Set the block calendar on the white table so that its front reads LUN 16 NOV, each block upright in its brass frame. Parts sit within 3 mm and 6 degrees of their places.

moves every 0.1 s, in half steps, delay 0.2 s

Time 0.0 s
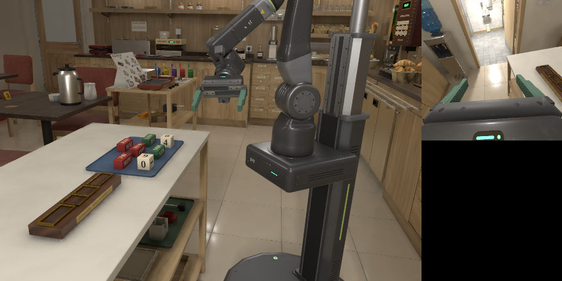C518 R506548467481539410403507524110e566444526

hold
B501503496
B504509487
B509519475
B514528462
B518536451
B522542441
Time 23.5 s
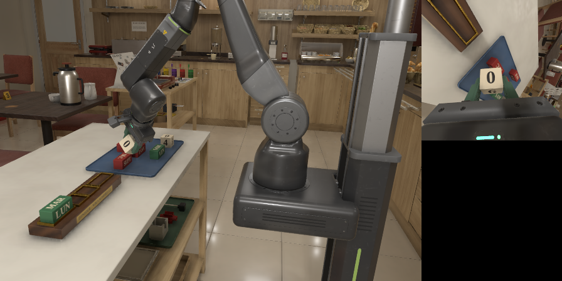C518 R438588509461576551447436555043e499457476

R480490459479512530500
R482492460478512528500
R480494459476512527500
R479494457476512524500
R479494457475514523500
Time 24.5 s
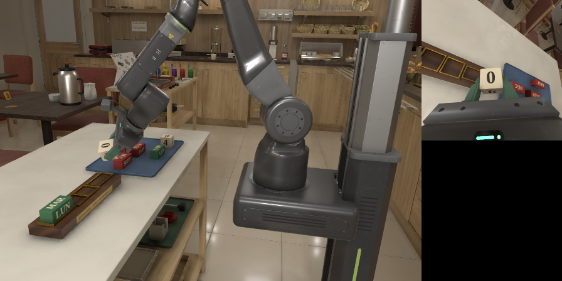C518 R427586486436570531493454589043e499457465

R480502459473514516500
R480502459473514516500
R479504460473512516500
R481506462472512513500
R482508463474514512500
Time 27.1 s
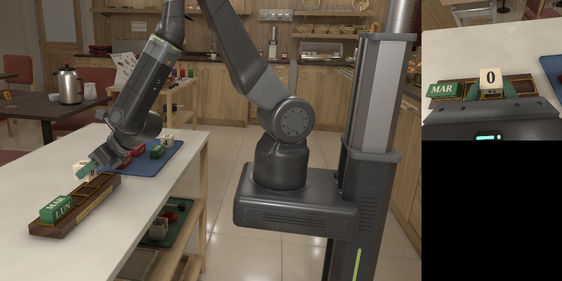C518 R417597467425565515520500598043e483469450

R503520500
R503516500
hold
hold
hold
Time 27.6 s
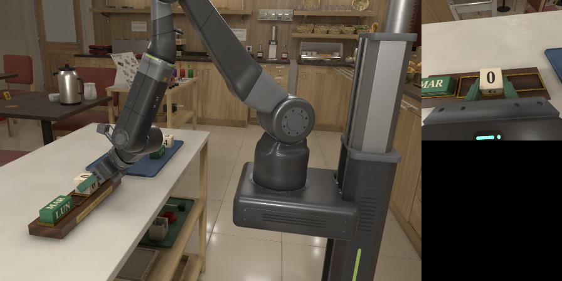C518 R417604466425564515520500598044e477474448

R502500501499500502513
hold
hold
hold
hold
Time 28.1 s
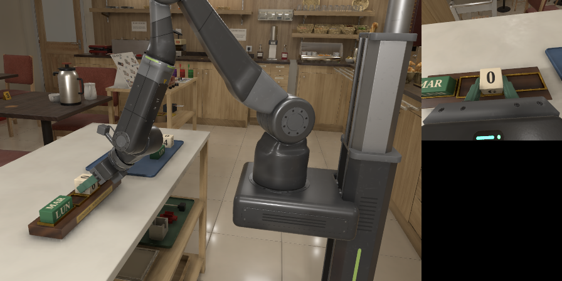C518 R417604467425564515520501598051e477474448

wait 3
R511482499
R520464499
R530442500
R537428506500500497512
R543434535501502493500
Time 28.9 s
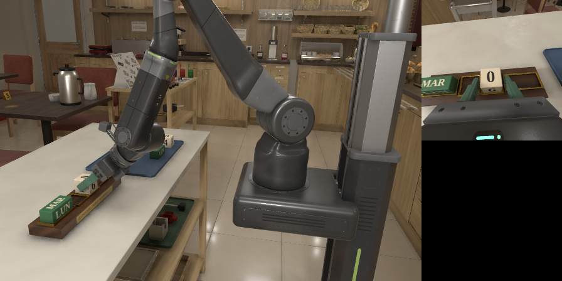C518 R419599466425564515520501598056e484468450

R544452571499502489500
R543470591499504486500
R543482596500504484500
R542492598500504484500
R540498599499504486500
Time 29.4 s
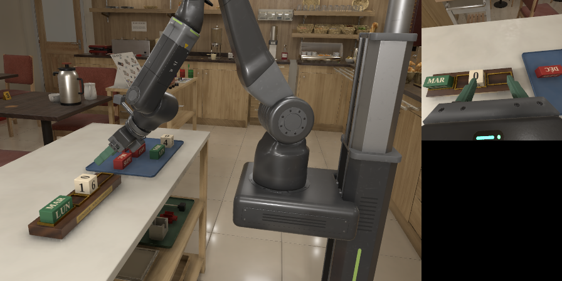C518 R432585484432572517522498597068e502455465

R540502599499504489500
R539506598499504489500
R538508600499504492500
R538510600498502493500
R536510598498500496500
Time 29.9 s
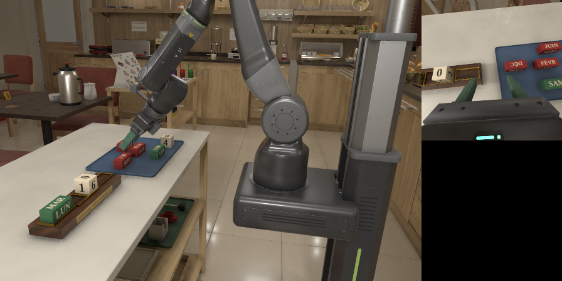C518 R441586509440578518525497597068e508453480

R536510598498500496500
R536512595
R534514594499500502500
R533514596
R533514596499498504500
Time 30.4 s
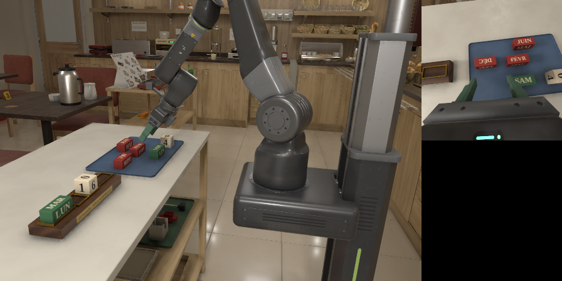C518 R450589536443581516525498597068e511456498

R532514594500498506500
R533516596501498508500
R532518594502498510500
R529520595502496510500
R526522589502496510500
